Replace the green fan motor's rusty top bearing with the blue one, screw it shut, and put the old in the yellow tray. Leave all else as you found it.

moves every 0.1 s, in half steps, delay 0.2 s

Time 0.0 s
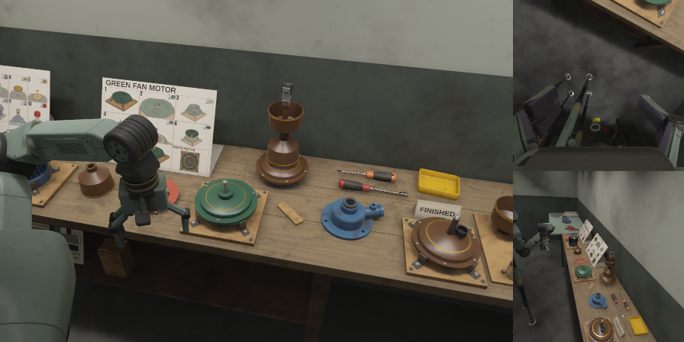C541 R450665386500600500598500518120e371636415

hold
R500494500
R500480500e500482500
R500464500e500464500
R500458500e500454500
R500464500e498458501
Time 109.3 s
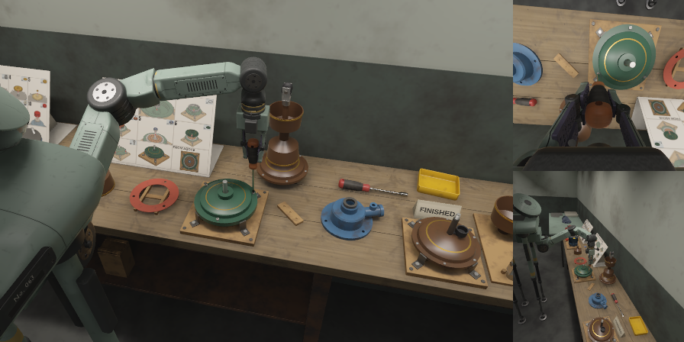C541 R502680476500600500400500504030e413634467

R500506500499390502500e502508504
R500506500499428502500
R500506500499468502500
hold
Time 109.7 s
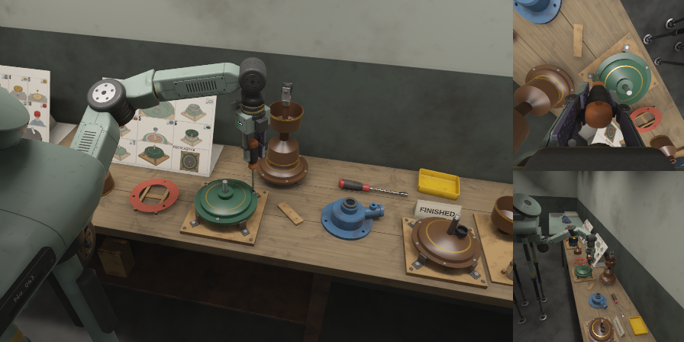C541 R502680476500600500429501430030e413635468

hold
R500498500500518500500
R500492500500542500500
R499490502499576502500
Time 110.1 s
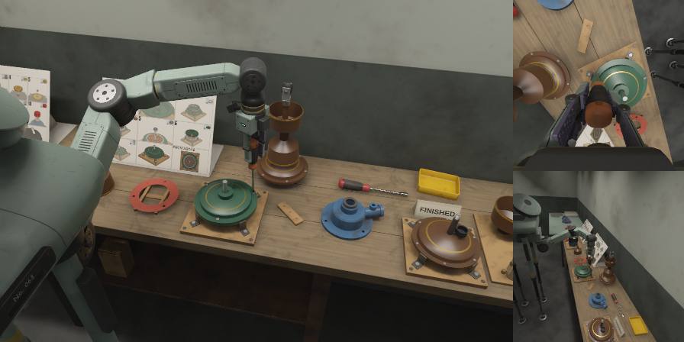C541 R502680476500600500439500421030e413635468

R499494502499606502500
R502500501500620500500
R503500503500626500500e507532511
R503500500500626500500
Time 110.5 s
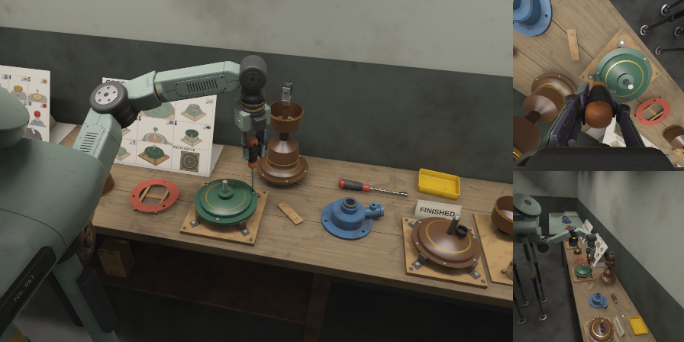C541 R502679476500600500408500460030e414638469

R503500500500624500500
R502500501500624500500
R503500500500624500500e503502500
R502500501500624500500
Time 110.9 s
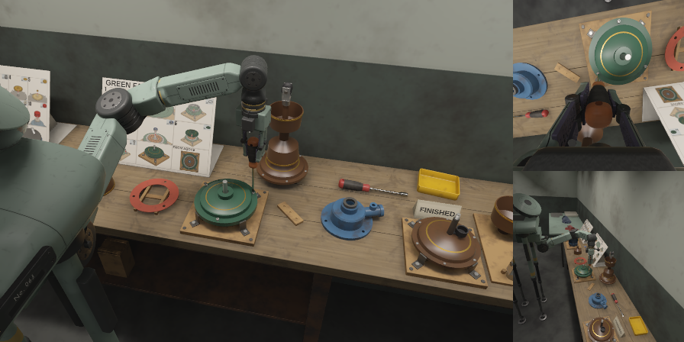C541 R502679476500600500412500547030e416643471

R501498498500624500500
R501500498500628500500e498496499
R501500498500624500500e495488496
R500498497500624500500
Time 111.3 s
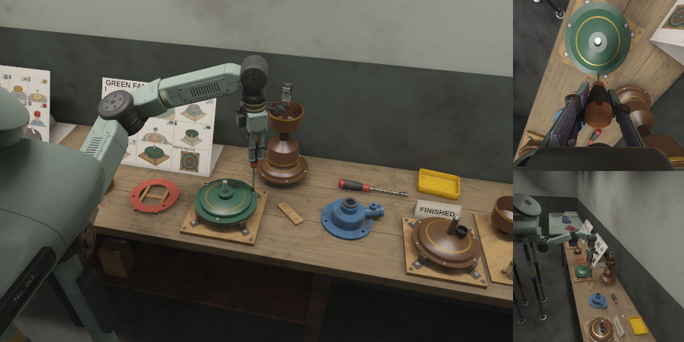C541 R503679476500600500481500598030e417645471

R501500498498626499500e503510503
R501502498500624500500e498496499
R498500499500624500500
R497498497500626500500
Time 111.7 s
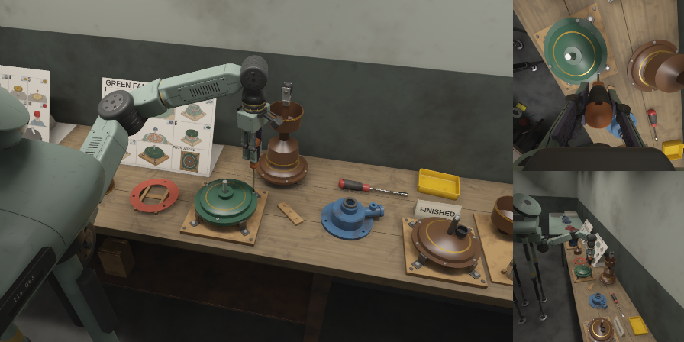C541 R503679476500600500565500576030e416645471

R498500499500624500500e498494499
R498500499500626500500
R498498499500622500500
R498506499500618500500e497498500
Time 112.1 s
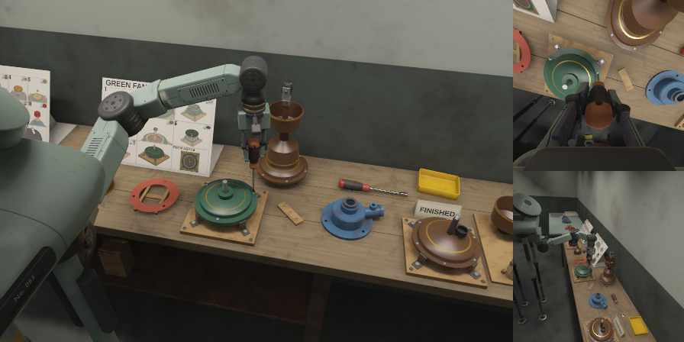C541 R503679475500600500600500497030e416645471

R500512500502600501500
R498508499502518501500e493488497
R500506500500438500500
R502506501498392499500
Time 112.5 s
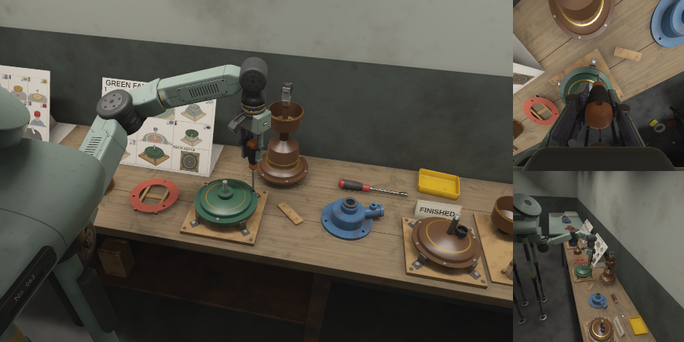C541 R502680475500600500567500426030e416644471

R502504501500382500500
R502504501499380502500e501490496
R502504501499380502500
R502504501500380500500
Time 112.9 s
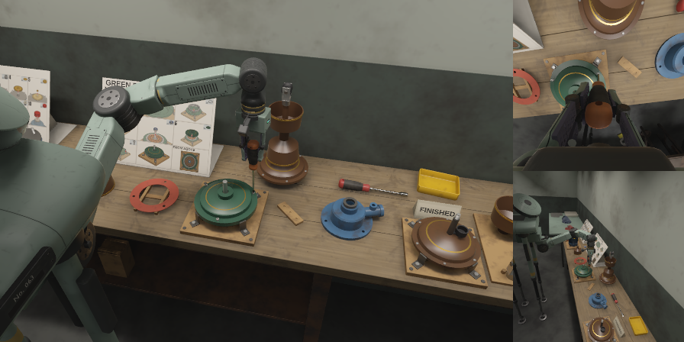C541 R502680475500600500597500475030e415641470

R502504501500380500500
R500504503500382500500
R500504503500382500500
R500504503500382500500e500500500
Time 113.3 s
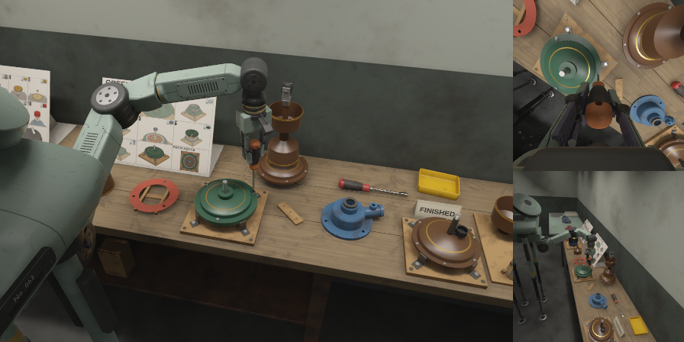C541 R503680475500600500583500556030e414637468

R499504502500382500500
R499504502500382500500e501510506
R499504502500384500500
R499504502499384502500e501498498
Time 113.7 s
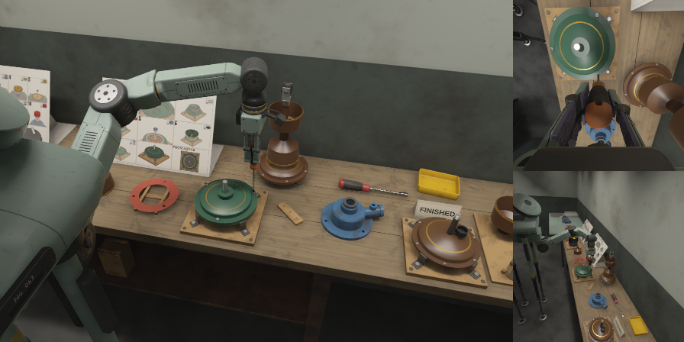C541 R503680476500600500513500599030e414635467

R499506502499384502500e499506502
R497506500500382500500
R497506500500382500500e499502502
R497506500500380500500e499504502
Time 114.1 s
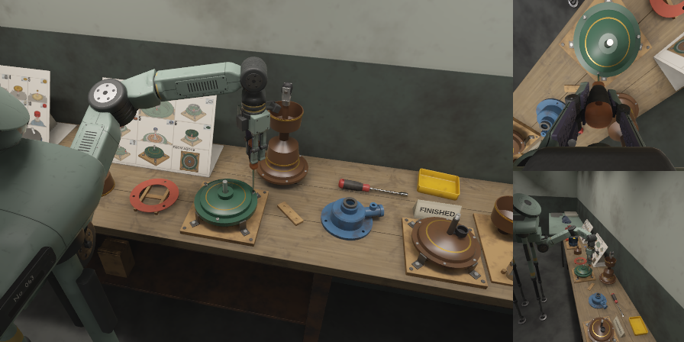C541 R502680476500600500436500577030e414635467

R498506499499382502500e500502500
R498506499499384502500e500500500
R498506499499382502500e501510506
R498506499499380502500
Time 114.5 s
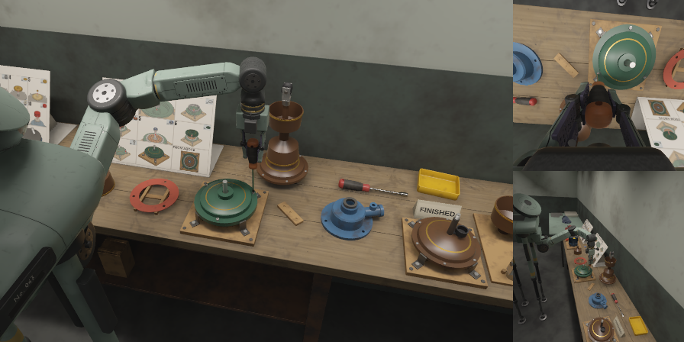C541 R502680476501600500400501504030e413635467

R500506497499390502500
R500506497499428502500
R500506500499470502500
hold
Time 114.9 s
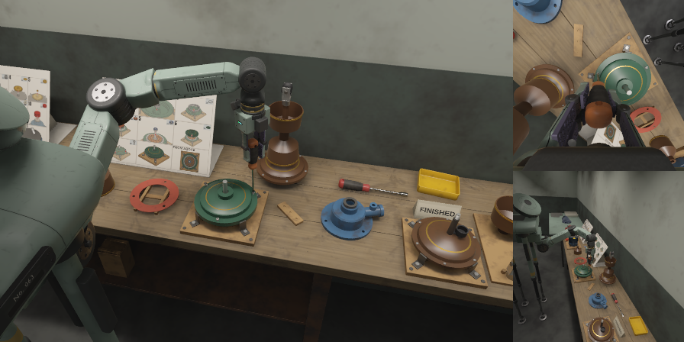C541 R502680476501600500429500429030e413633467

R500506500
R500504497500504500500
R500498500500520500500
R500492500499542502500
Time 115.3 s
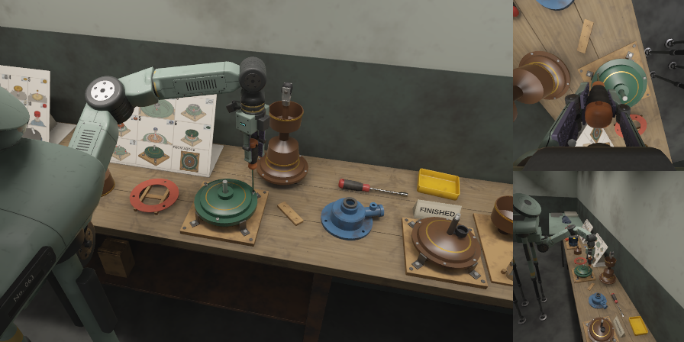C541 R502680476500600500439500421030e413632466

R502490501499576502500e508522509
R500494500500604500500
R500500503500620500500
R502500501500624500500
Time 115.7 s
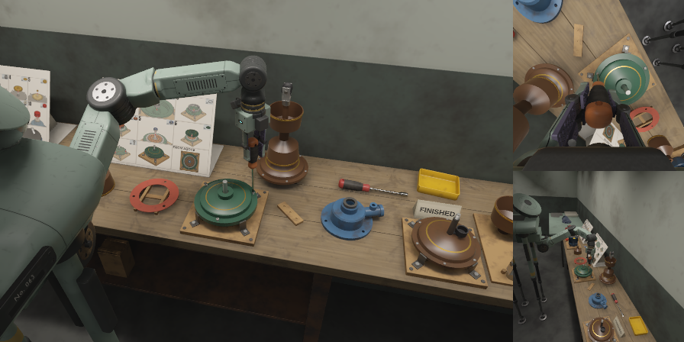C541 R502679476500600500418500442030e413634467

R502500501500626500500
R503500500500624500500
R502500501501628498500
R503500500500628500500
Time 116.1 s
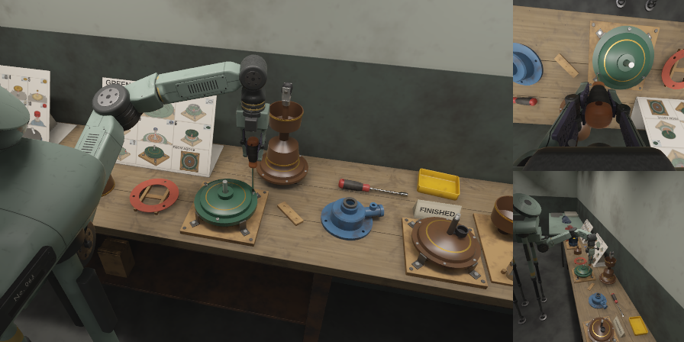C541 R502679476500600500403500525030e415640469

R503500500500624500500
R503500500500622500500e503502500
R501500498500626500500
R500498497500626500500
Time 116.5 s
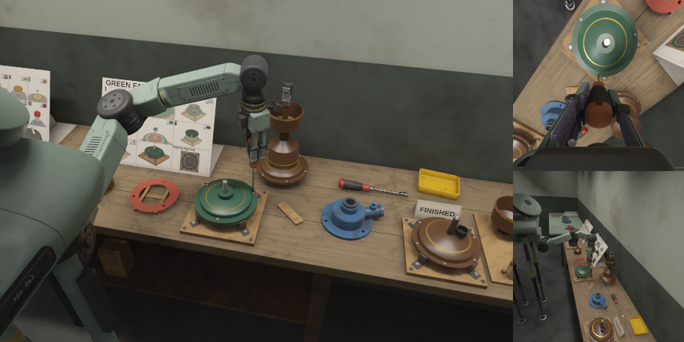C541 R503679476500600500459500591030e416644471

R500500497500628500500e498494499
R501500498500624500500
R500498497500622500500
R500500497500624500500e500502500
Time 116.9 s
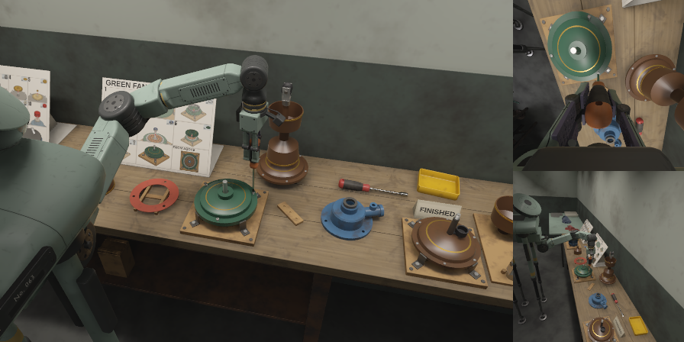C541 R503679476500600500547500588030e416644471

R498500499500624500500e497490497
R498498499500624500500
R498500499500626500500e499502502
R498502499499626502500e497494497
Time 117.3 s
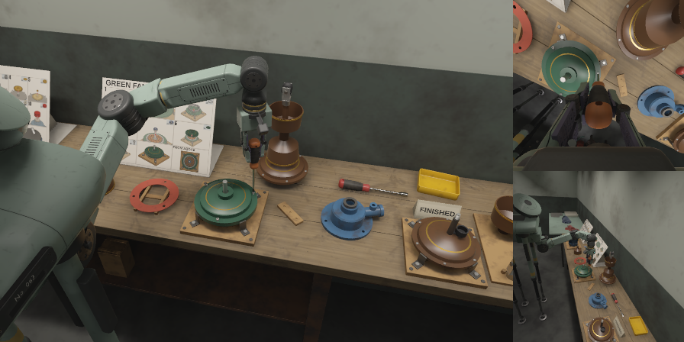C541 R503679475500600500598500520030e416644471

R497506500500618500500
R499510502500596500500
R499510502500518500500
R501504498500436500500
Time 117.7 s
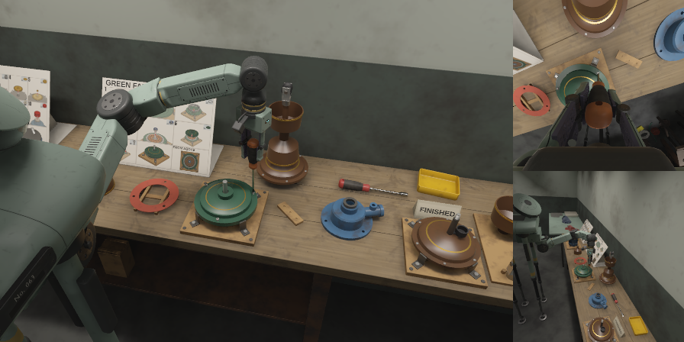C541 R502679475500600500577500436030e416644471

R501504498500392500500
R503504500499382502500
R502504501499382502500
R502504501500380500500
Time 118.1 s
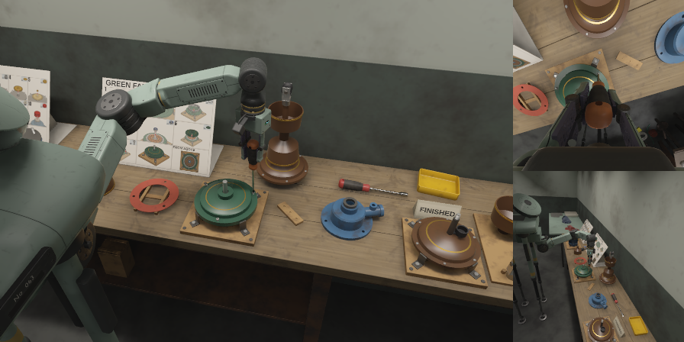C541 R502680475500600500590500456030e415644471

R502504501500382500500e498490496
R502504501500378500500
R500504503500382500500
R500504503500382500500
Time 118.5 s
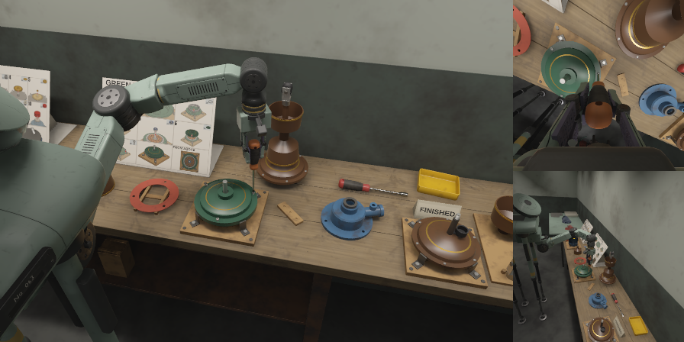C541 R503680475500600500593500538030e415640469

R500504503500380500500
R499504502499380502500e498490496
R499504502500382500500e499500502
R499504502500382500500
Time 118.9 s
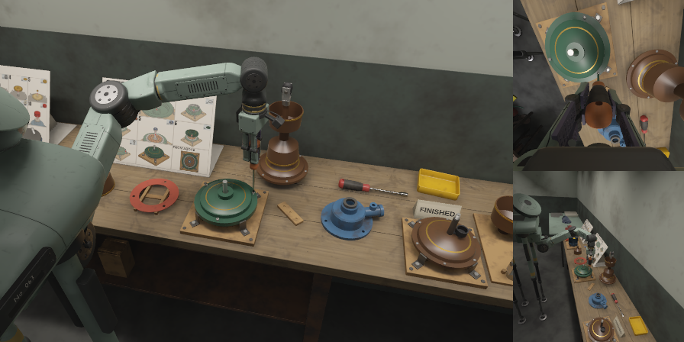C541 R503680476500600500534500594030e414636467

R499504502499380502500e500502500
R497506500499382502500
R497506500500380500500e497506503
R497506500500380500500e499508504
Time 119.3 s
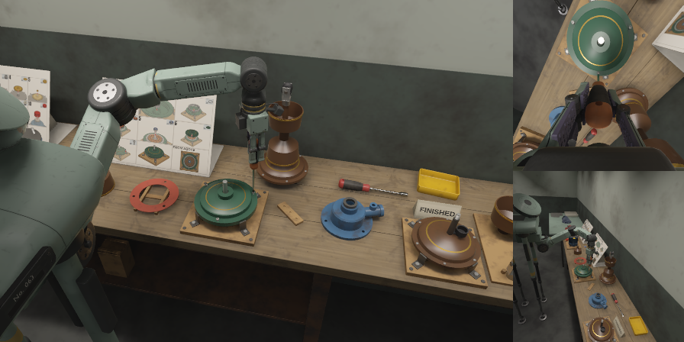C541 R502680476500600500454500589030e414635467

R497506500499384502500
R498506499499380502500e500494497
R498506499499380502500e499510504
R498506499499380502500
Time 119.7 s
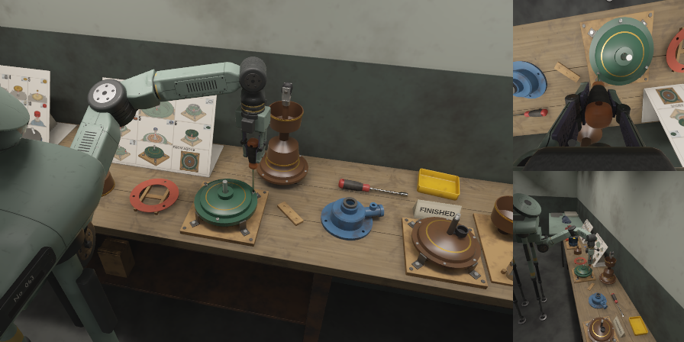C541 R502680476500600500403500525030e413635467

R498506499499382502500e500508503
R500506497500390500500e501510506
R500506497499428502500
R500506500499470502500
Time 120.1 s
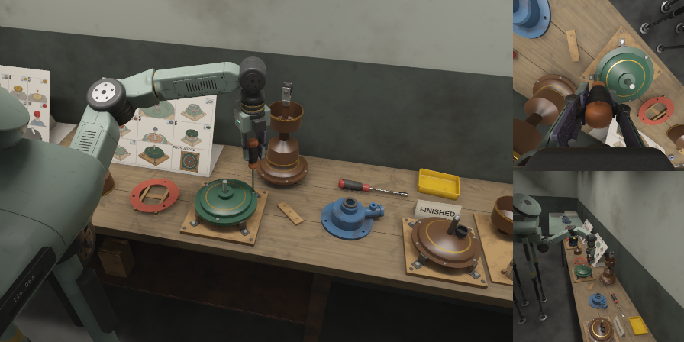C541 R502680476500600500417500444030e413635467

hold
hold
R499498502499518502500
R499492502499542502500
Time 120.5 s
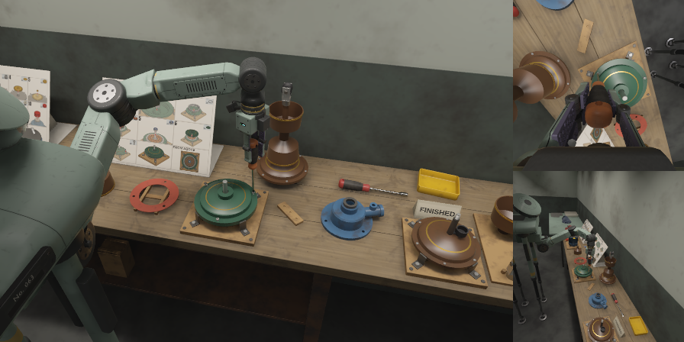C541 R502680475500600501439501421030e413635468

R500490500499578502500
R500494500500608500500
R502500501500622500500
R503500503500624500500
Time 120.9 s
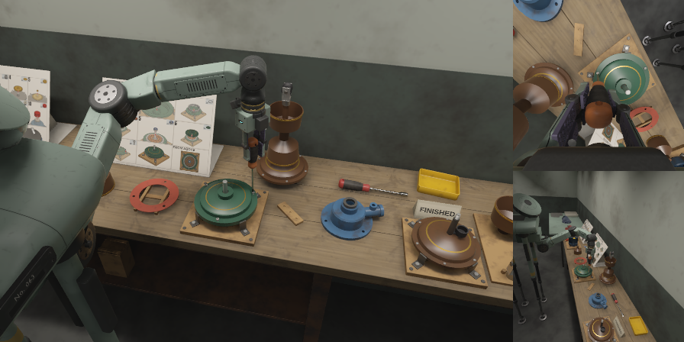C541 R502679476500600500419500442030e414637468

R503500500500626500500
R502500501500626500500
R502500501500626500500e509528508
R503498500500626500500e502508501
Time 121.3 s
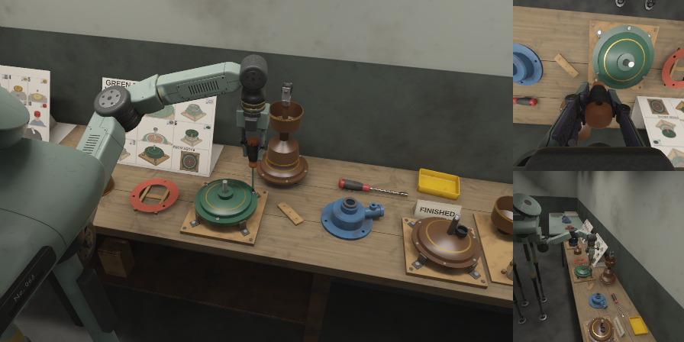C541 R502679476500600500403500526030e415641470

R503500500500624500500
R501498498500626500500
R501502498500626500500e502504501
R501500498500626500500e497490497
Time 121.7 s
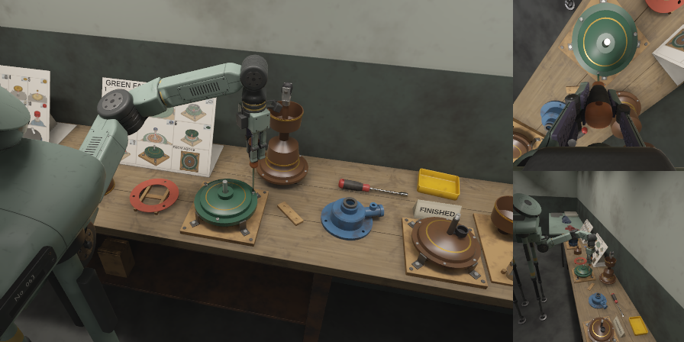C541 R503679476500600500459500591030e416644471

R500498497500624500500
R500498497500624500500e502504501
R500502500499624502500e500494497
R500500500499624502500
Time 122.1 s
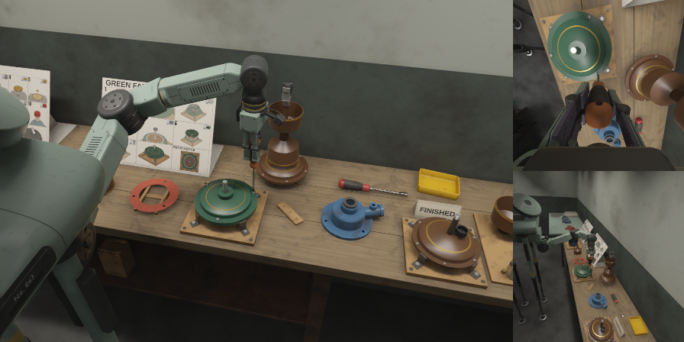C541 R503679476500600500546500589030e416644471

R498498499500626500500
R500500497500626500500e496496499
R498500499500624500500
R498498499500622500500
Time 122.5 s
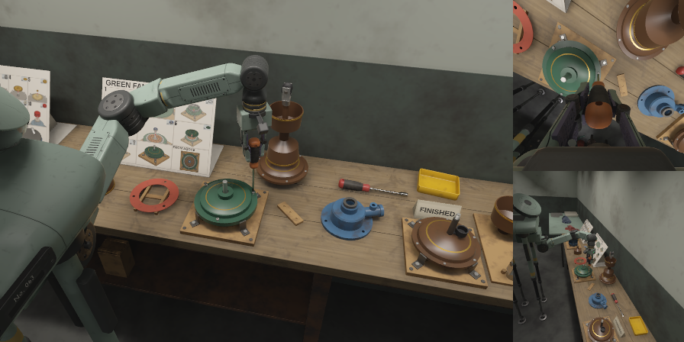C541 R503679475500600500598500519030e417645471

R497508500500616500500e494498501
R498512499500598500500e491490498
R498508499500520500500
R501504498499436502500
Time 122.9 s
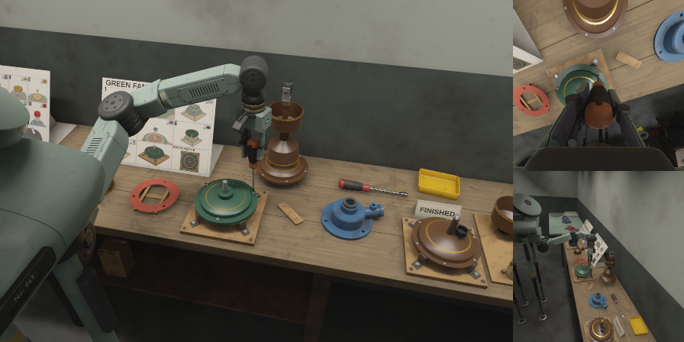C541 R502679475500600500578500437030e416645471

R502504501499392502500
R503504500499384502500
R502504501500384500500e498490496
R502504501500382500500
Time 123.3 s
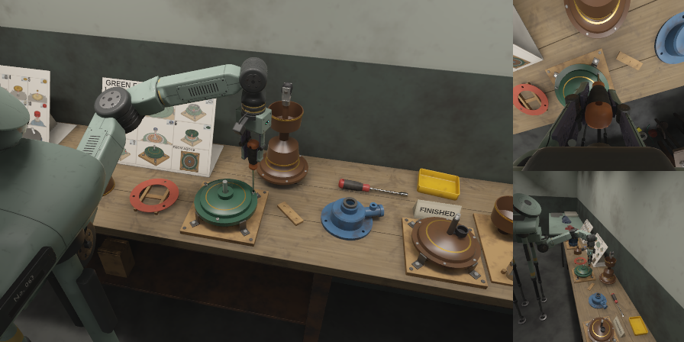C541 R502680475500600500590500456030e415641470

R502504501500380500500
R500504503500380500500
R500504503500380500500
R500504503500380500500
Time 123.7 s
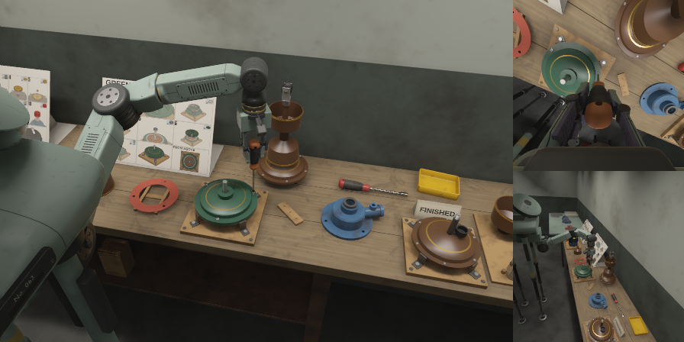C541 R503680475500600500593500536030e415638469

R500504503500380500500e500498500
R499504502500382500500
R499504502500382500500e501512506
R499504502500382500500
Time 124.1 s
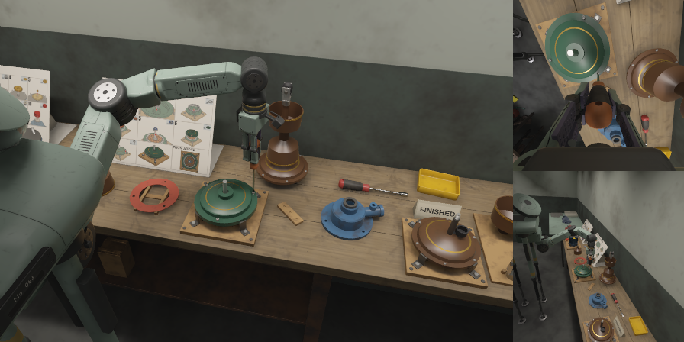C541 R503680476500600500535500594030e414635467

R499504502499382502500e498498499
R499504502499382502500e499504502
R497504500500382500500
R497504500500380500500e497502500
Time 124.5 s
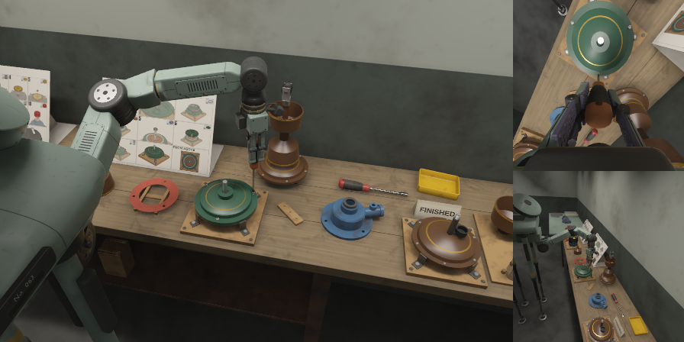C541 R502680476500600500455500589030e414635467

R498506499499382502500e499504502
R498506499499382502500e500500500
R498506499499382502500e497494497
R498506499499382502500e500508503
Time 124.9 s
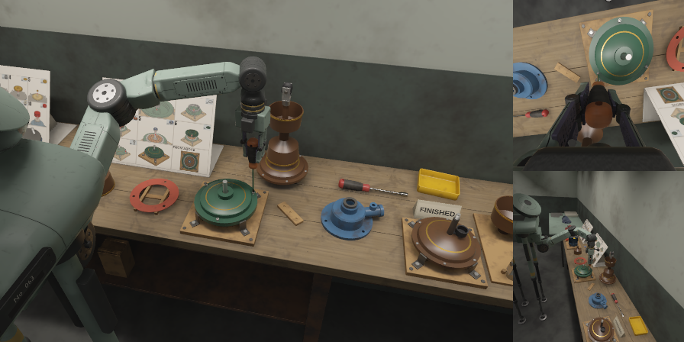C541 R502680476501600500403500526030e413635467

R498506499499384502500e500506503
R500506497499380502500
R500506497500380500500e498484493
R500506497500388500500e500500500
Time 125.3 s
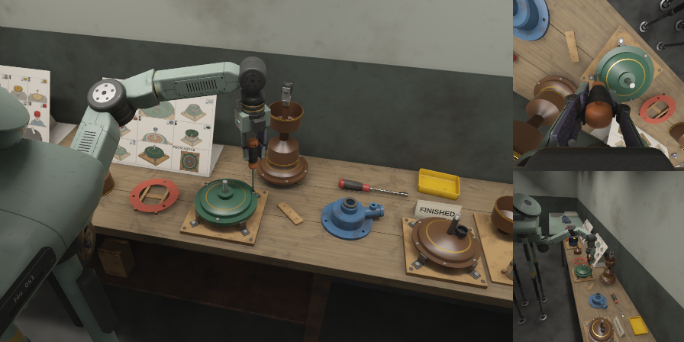C541 R502680476500600500415500447030e413635467

R500506500499428502500
hold
hold
hold
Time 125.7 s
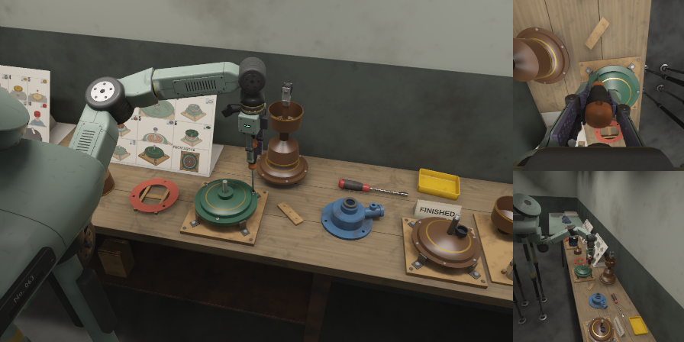C541 R502680475500600500472500404030e413633467

R500490500
R498476499
R497458497500500500500
R491452492500500497500
